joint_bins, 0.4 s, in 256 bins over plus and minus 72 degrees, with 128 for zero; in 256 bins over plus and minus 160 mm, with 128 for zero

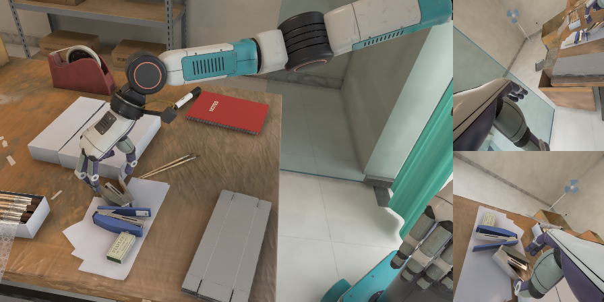R joints 48 43 -23 44 63 -53 -28, 640 -506 46, -1 0 -100, 100 10 -1, 57, tips 15 11 122, 23 83 123, 7 83 123, -8 31 79, -18 32 70. L joints 18 -5 -46 130 -22 -115 32, 380 -41 168, 0 0 -100, -100 0 0, 93, tips 15 10 122, 21 -103 119, 4 -105 123, -13 -106 119, -28 -101 98. Torso joints 374. Camera 770 -9 525, -50 -59 -64, -80 60 8

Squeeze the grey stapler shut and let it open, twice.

129 125 128 120 129 132 122 155 128 128 128 128 128 128 128 128 128 128 128 128 128 128 128 128 128 128 128 128 128 128 255 128 128 128 128 128 128 128 128 128 128 128 128 128 128 128 128
